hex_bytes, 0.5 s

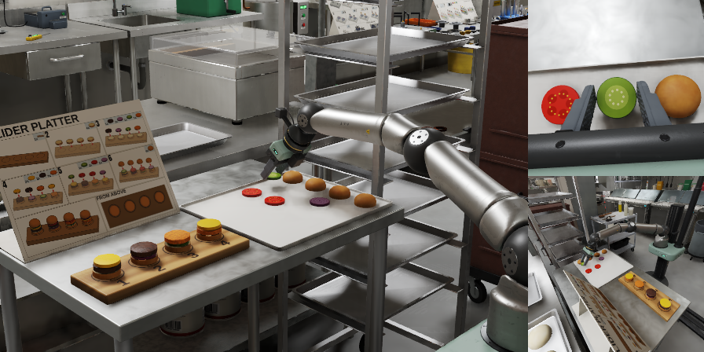R 21 677 2018, -44 78 45, 72 0 70, 46. Camera 725, 0 32 95, 100 0 0

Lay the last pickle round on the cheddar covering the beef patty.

7DB561794800800800964
